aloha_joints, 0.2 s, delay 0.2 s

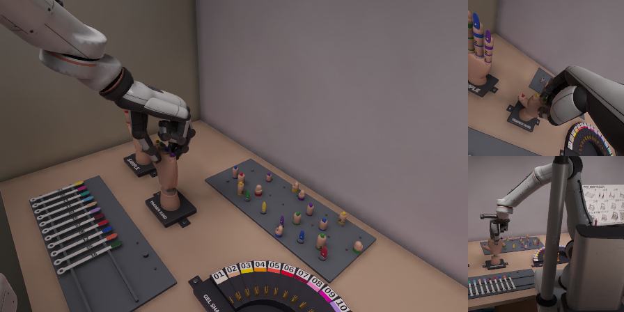R joints -51 13 120 -65 30 77, 469 397 172, 1 0 -100, 97 23 1, 19, tips 21 48 176, 33 88 178, 8 89 178, -15 60 79, -31 59 73. Torso joints 519. Base. Camera 372 -213 548, 34 77 -54, 92 -40 2
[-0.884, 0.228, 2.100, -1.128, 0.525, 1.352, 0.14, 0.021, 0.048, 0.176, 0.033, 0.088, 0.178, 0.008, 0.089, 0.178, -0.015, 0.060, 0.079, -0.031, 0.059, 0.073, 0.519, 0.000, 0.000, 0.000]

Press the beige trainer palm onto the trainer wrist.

[-0.884, 0.243, 2.109, -1.169, 0.510, 1.415, 0.03, 0.023, 0.071, 0.168, 0.032, 0.077, 0.174, 0.008, 0.078, 0.173, -0.014, 0.060, 0.079, -0.031, 0.059, 0.073, 0.519, 0.000, 0.000, 0.000]
